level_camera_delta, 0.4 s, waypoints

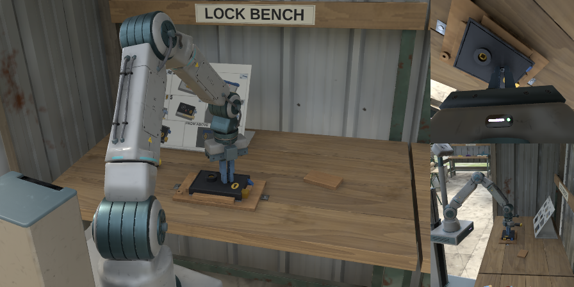R 2 703 1206, 0 100 -1, 94 1 35, 9. Base. Camera 754, -2 44 90, 100 5 0

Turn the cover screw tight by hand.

R500500500500468500515 B500500500
